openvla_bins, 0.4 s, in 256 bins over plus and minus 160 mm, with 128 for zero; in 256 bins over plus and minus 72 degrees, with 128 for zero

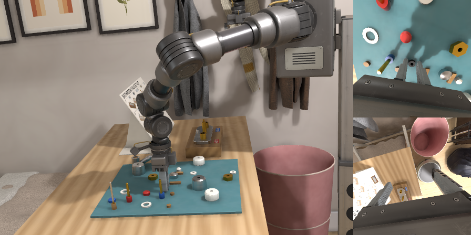R 305 -378 1887, 11 96 26, 98 -6 -16, 110. L -38 224 1291, 10 96 26, 14 -28 95, 23. Base. Camera 575, -10 -96 -26

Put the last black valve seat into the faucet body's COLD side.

128 128 128 128 128 128 255 128 118 128 128 128 128 30 128 128 128
